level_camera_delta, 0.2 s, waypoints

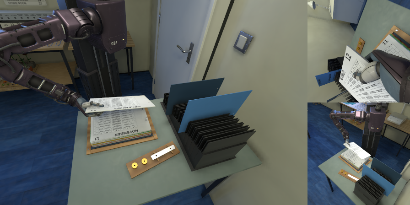R -203 467 435, 98 -19 9, 20 76 -62, 0, tips 13 33 104, 17 47 105, 3 44 104, -10 41 102, -23 43 92. Base. Camera 660, 4 70 72, 100 -6 0

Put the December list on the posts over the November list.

R495519485519502506501t501510495i500493497m500499499r500498499l500500500 B500500500
